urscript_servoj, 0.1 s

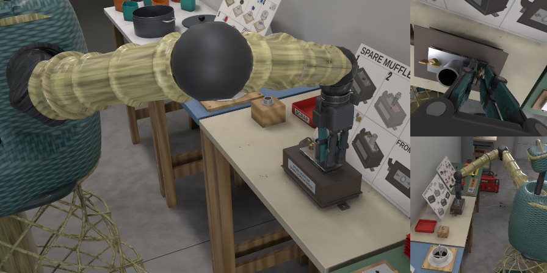R joints 135 60 32 110 -76 -67 -143, 671 -422 115, 1 0 -100, 0 -100 0, 17. Torso joints 662. Base. Camera 44 -1319 812, 28 82 -50, 93 -37 -7
servoj([2.3502, 1.0403, 0.5589, 1.9279, -1.3178, -1.1667, -2.4939])
rq_move(216)
set_torso([0.662])
set_base([0.000, 0.000, 0.0000])

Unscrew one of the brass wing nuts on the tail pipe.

servoj([2.3739, 1.0371, 0.5480, 1.9261, -1.3031, -1.1749, -2.3110])
set_torso([0.660])
set_base([0.000, 0.000, 0.0001])
